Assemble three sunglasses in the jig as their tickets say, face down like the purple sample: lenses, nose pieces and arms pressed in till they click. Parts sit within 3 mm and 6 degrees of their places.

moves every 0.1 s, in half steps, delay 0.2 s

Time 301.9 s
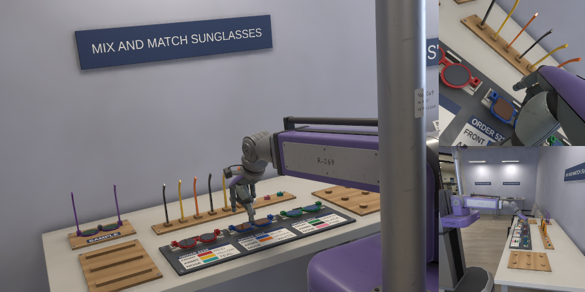C513 R504617545503600495459505591063t515492622i517602619m506538592r492531578l482532570e531563502

R504500504t500502500i500499500
R513500535500504500500t500506500i500495501
R524500570502508500500t500509500i500493502
R533500595502510502500t499510500i499492502
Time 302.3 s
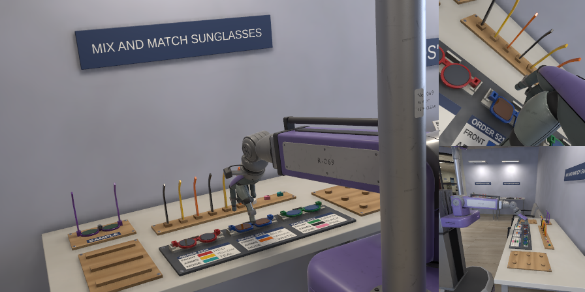C513 R504617545503600495459505591063t515492622i516602619m506537587r492531578l482532570e531563504

R536500603504512502500t499511500
R537500609504512500500t500511500i500495501
R537500609504512500500t500510500i500495501
R537500609504512500500t500508500i500495501
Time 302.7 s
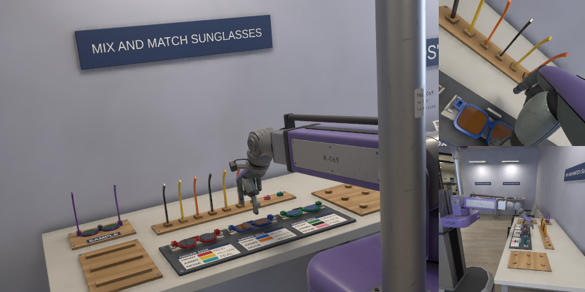C513 R511617565501600496466504594046t515504622i515594621m506537587r492531578l482532570e534564522

R537500609504512500500t500506500i500493501
R538500607504512500500t500504500i500492501
R538500607504512500500t500504500i500490501
R536504601504512500500t500504500i500489500
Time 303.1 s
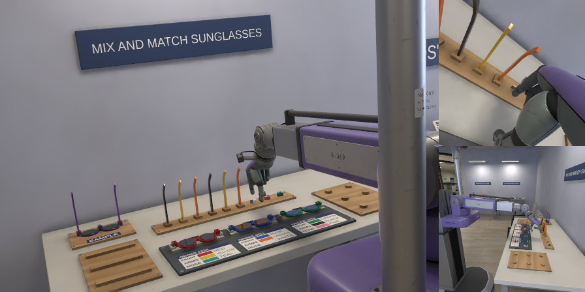C513 R520618591501600498475502597031t515515622i515585622m506537587r492531578l482532570e538565542

R531510591504512500500t500504500i500489500
R523526566t500505500
R515536541t500506500
R507526517502502500500t500506500i499497500
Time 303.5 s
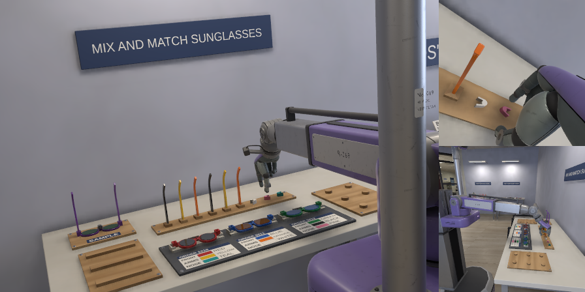C513 R525620609500600499482501598021t515519622i515573623m506537587r492531578l482532570e541568559

R504510502t500498500i500496500
R502500496502500500500t501504499i501490499m500499498r500499498l501500499
Rt500503500i500499500m501500500r499500500l500500501
Rt500506499i500497500r500500499l500500501
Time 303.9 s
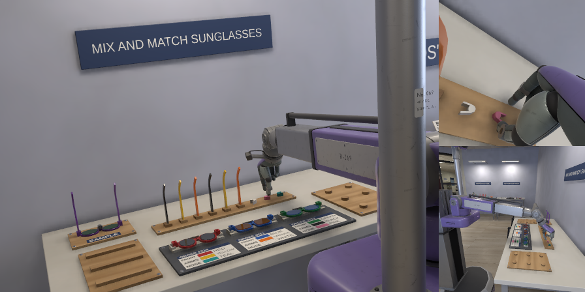C513 R527624612500600500483500599015t515523622i515568623m506537587r492531578l482532570e542571561

Rt500501500i500504500m500500501r500500501
Ri500503500
R500496498
Rr500500499
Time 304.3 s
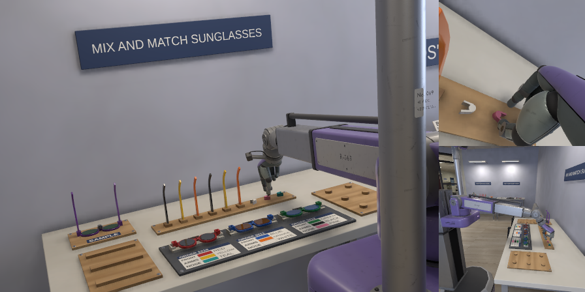C513 R527624612500600500483500599009t515528622i516566623m507536587r492531578l482532570e542572561

hold
hold
R502504496500492500500
R504510496500486500500
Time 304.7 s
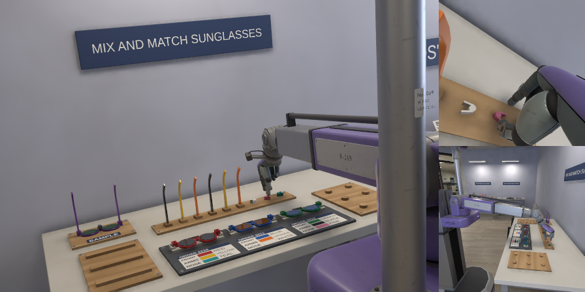C513 R527624612500600500483500599010t515527622i515568623m506536587r492531578l482532570e542571561

R504512496
R504512498500496500500
R502512498
R502512498
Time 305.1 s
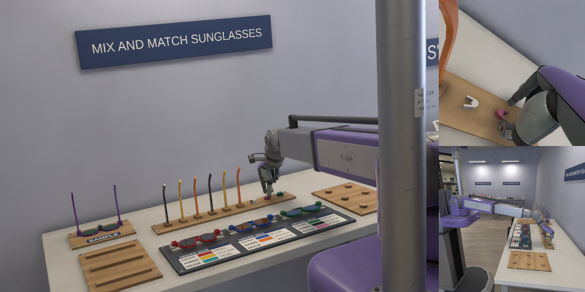C513 R527627612501600500477500597010t515527622i515568623m506536587r492531578l482532570e543574561

R502508498
hold
hold
hold
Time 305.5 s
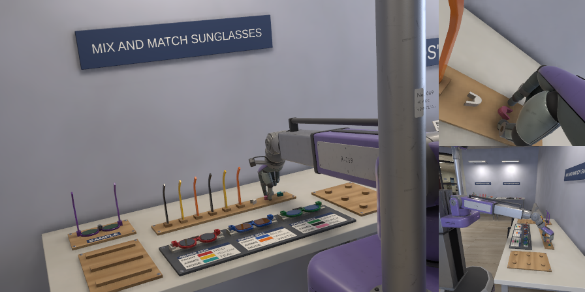C513 R527629612501600500476500597010t515527622i515568623m506536587r492531578l482532570e543575561

Rt500503500i500495499
R500498498t500504500i500494499
Rt500504500
Rt500504500i500501500
Rt500504500i500501500
Rt500504500i500501500
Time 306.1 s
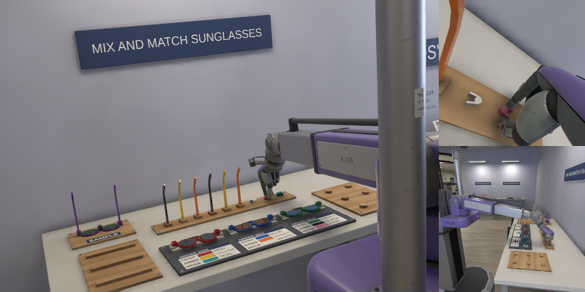C513 R527629612501600500476500597004t515531622i516563622m506536587r492531578l482532570e543575561

Rt500504500i500506501
Rt499504500
hold
Rt500503500
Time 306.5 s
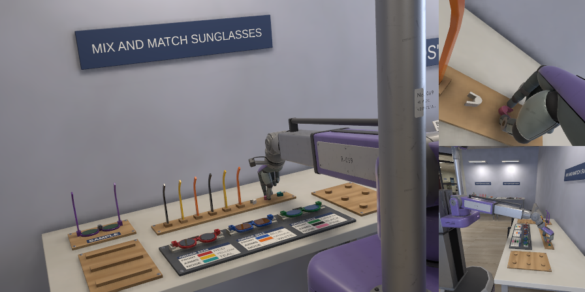C513 R527629612501600500476500597001t515536622i516569623m506536587r492531578l482532570e543575561

Rt500503500
Rt500503500
Rt500503500
Rt500504500
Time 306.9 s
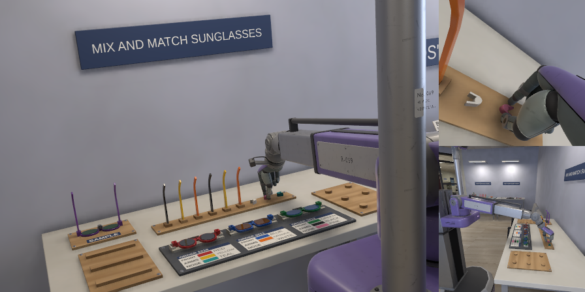C513 R527629612501600500476500597000t515539622i516570623m506536587r492531578l482532570e543575561

hold
Rt500504500
Rt500504498i500492499m500499498r500500498l501500499
Rt500502499i500496500m500499500r499500500l500501500
Rt500504499i500494499
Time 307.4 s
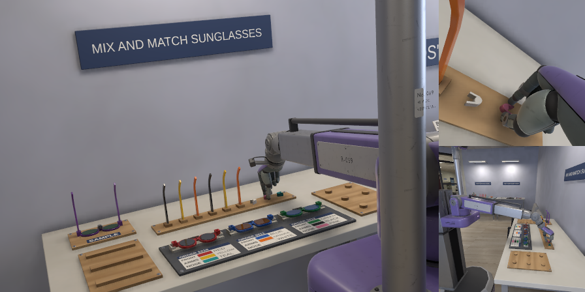C513 R527629612501600500476500597000t515540623i515567623m506537587r492531578l482532570e543575561

Rt500506498i500497500m500499500l500500501
Rt501511496i501493499m500498496r501499496l501499498
Rt502515493i502489498l502499496
R502486496t501514494m500498496r501499496
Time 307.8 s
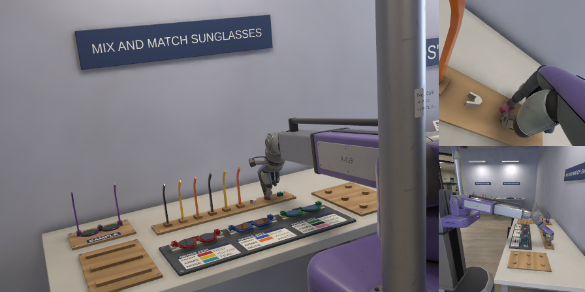C513 R527629612501600500476500597000t515540623i515566623m506536587r491531578l482532570e543575561

R504466494500502502500i502488498m500498496r500499496l502500496
R514454481500514502500m500498496r500499496l502500496
R525456458500536500500m501498496r500499496l501499496
R533466442500554500500i501489498m501498496r500499496l501499496
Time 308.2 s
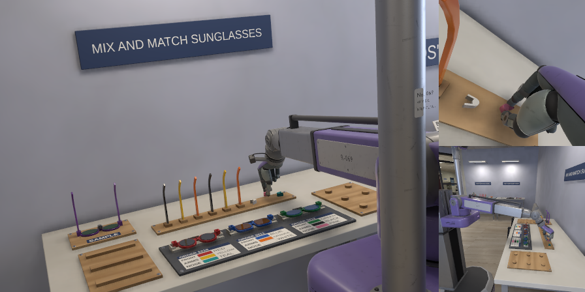C513 R528624610500600500480500598000t516541622i516565623m506535583r492530573l483531564e544571559

R535480441500562500500m500498496r500499496l500499496
R533488444500564498500m500499496r500499496
R530492448500564498500m500499496r500499496l500500498
R528494448500566498500t501513495m500499496r500500496
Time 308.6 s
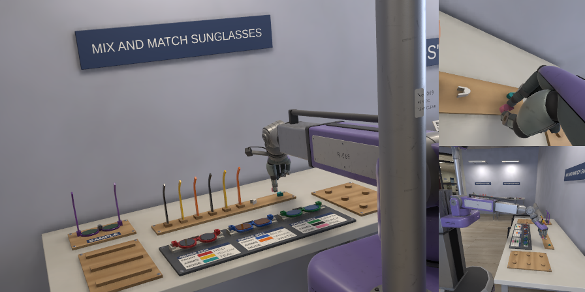C513 R535619599500600500521500598000t516541622i516564623m506535581r492528568l483530559e540567547

R530494448500566500500m500499496l500501499
R530494448500566500500m500499496
R532494446498566500500m501499496r500500497
R535496443498564498500m501499496
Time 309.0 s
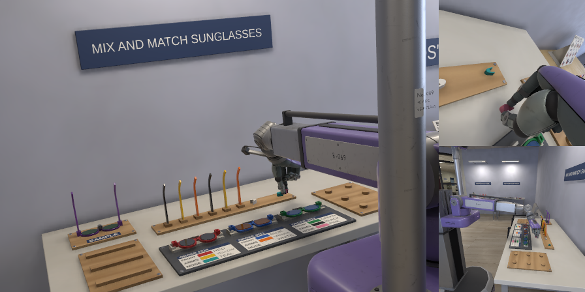C513 R540618588499600501563499578000t516541622i516564623m506534577r492528565l483531557e535566540

R537498435498562498500m500499496
R535512439498550500500m500499496
R526528456498530500500
R516532473
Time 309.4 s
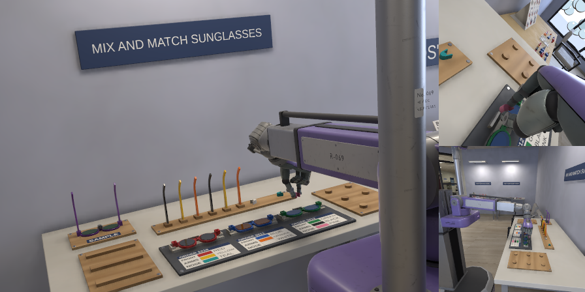C513 R547618576500600501589500545000t516541622i516564623m507533572r492528564l483531557e534566536

R507518489
hold
R502498500
hold
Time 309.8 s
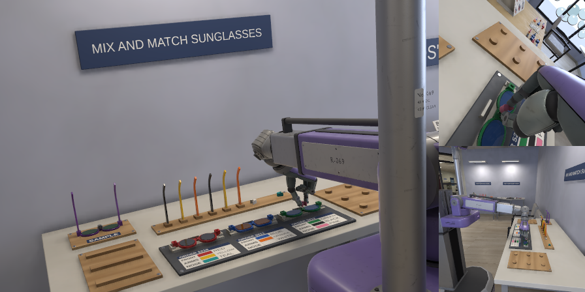C513 R549623572500600500592500540000t516541622i516564623m507533571r492528564l483531557e535570534

hold
R496502496500506500500
R495504494500512500500
R496506496
R500508498
R500508498
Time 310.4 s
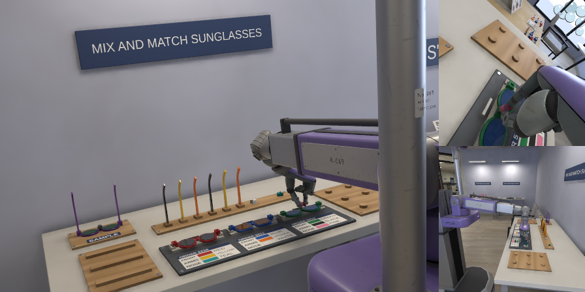C513 R548623572500600500593500536000t516541622i516564623m507533571r492528564l483531557e533571535

R500508498
hold
hold
hold
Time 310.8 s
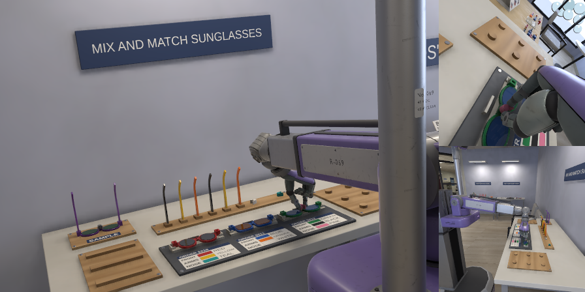C513 R548625572500600500594500535000t516541622i516564623m507533571r492528564l483531557e533572535

Rt500507498i500495499r500500499
Rt499500500i500499500r500500501
Rt500499500i500501500r499500500
Rr500500499
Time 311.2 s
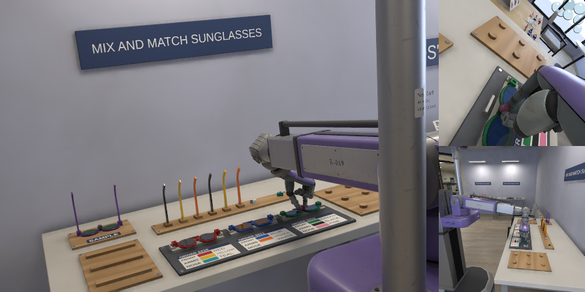C513 R548625572500600500594500535000t515540623i516565623m507533571r493528564l483531557e533572535

R502500500t500500499i500501500r500500499
Rt500499499i500501500
Rt500495499i500505500m500500501r500500501
Rt500491500m500500503r499501506l499501504
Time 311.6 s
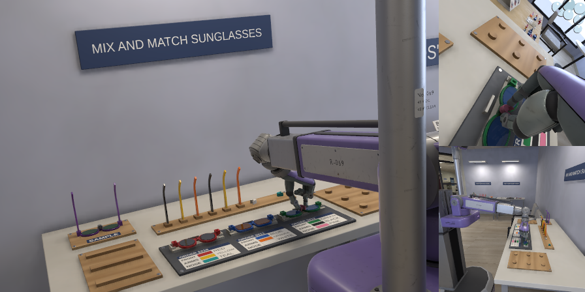C513 R548626572500600500594500535000t515538622i516566623m507533571r492528564l483531557e533572535

R502498498i499503500m500502511l499500506
Ri499500500m500501507r499503507l500501510
R502492498i500498500r500502508l500501507
R502480500i500497500m499501503r500501503
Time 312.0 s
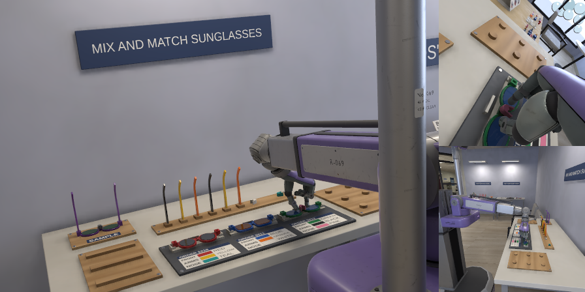C513 R548626572500600500594500535007t515530622i515570623m507533578r492529570l482531562e533572535

R494476498i500497500r500501503l500501502
R480486494i500497500m500501503l500500502
R476494494m500501503r500500502l500500502
R486498497m500501503l500500503
